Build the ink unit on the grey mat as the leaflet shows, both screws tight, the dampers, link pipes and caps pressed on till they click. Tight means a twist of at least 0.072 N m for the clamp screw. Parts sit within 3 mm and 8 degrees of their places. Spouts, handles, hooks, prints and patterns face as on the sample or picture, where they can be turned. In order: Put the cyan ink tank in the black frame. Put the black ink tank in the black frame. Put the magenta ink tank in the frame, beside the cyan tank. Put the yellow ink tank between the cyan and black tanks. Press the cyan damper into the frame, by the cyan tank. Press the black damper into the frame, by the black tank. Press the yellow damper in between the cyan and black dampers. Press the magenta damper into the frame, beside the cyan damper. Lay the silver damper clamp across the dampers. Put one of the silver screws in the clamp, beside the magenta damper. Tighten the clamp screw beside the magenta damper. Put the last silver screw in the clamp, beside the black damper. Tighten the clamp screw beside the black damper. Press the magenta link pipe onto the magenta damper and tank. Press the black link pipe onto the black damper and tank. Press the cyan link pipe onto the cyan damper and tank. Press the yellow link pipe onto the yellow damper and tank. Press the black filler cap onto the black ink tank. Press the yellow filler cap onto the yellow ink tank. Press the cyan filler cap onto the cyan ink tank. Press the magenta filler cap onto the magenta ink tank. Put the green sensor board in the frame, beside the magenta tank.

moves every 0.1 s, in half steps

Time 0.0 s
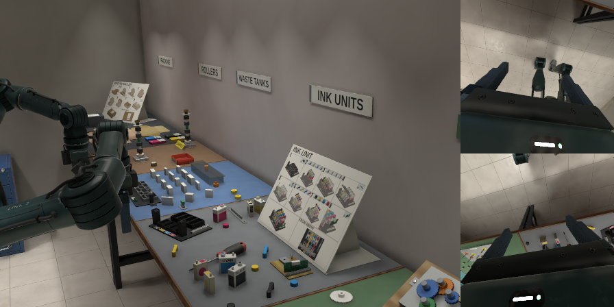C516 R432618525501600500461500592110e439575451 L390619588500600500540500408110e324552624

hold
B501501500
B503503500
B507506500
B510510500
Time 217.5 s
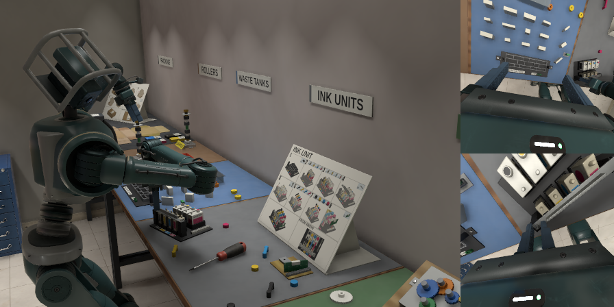C516 R431661656500600500531500405015e475615597 L403600743536593498538484409110e329600752

R499500498500390500500
R500500500501390502500
R500500500503390501500
R502500499503390501500
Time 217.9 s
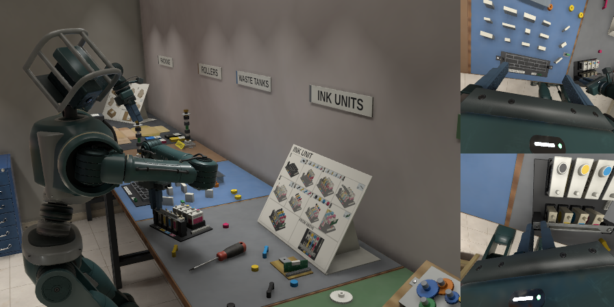C516 R431661656500600500590500456015e476611597 L403600743536593498538484409110e329600752

R500500500502390499500
R501500502500390500500
R500500500500390500500
R500500500501390502500
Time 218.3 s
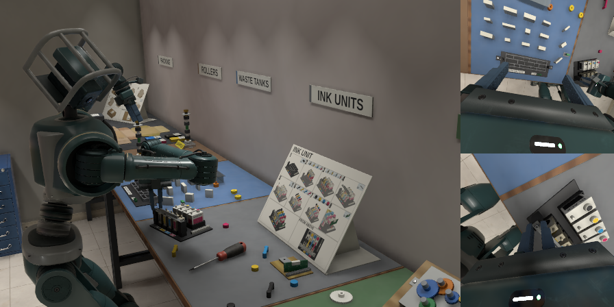C516 R431661656500600500594500535015e477608597 L403600743536593498538484409110e329600752

R500500500501390502500
R500500500502390499500
R500500500502390499500
R500500500500390500500
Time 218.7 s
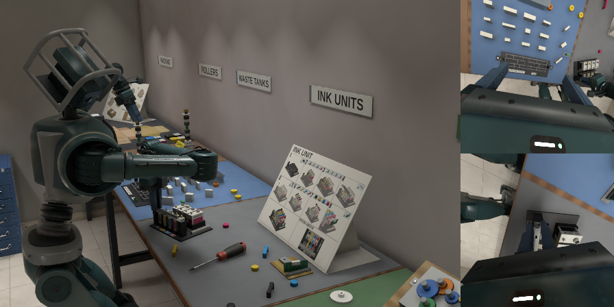C516 R431661656501600500540500592015e477606597 L403600743536593498538484409110e329600752

R500500500501390502500
R498500501501390502500
R500500500500390500500
R500500500502390499500
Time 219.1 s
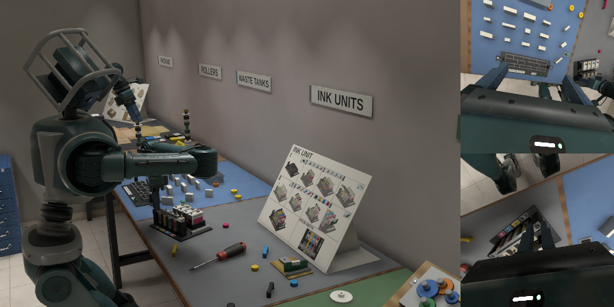C516 R431661656500600500462500592015e477603597 L403600743536593498538484409110e329600752

R500500500503390501500
R500500500500390500500
R501500502500390500500
R501500502500390500500
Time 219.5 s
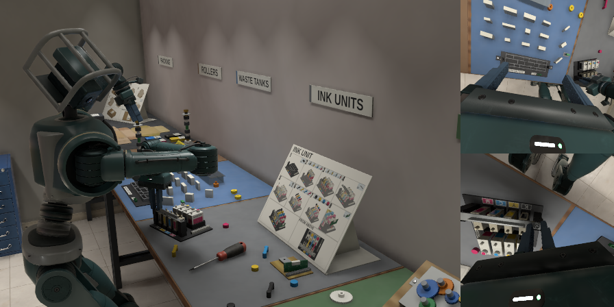C516 R431661656500600500407500536015e477601598 L403600743536593498538484409110e329600752

R500500500500390500500
R499500498500414500500
R500500500501456502500
hold
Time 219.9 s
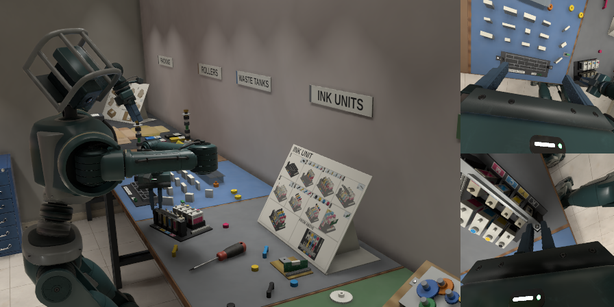C516 R431661656500600500401500487015e477600598 L403600743536593498538484409110e329600752

hold
hold
R500498500
hold
R499498498
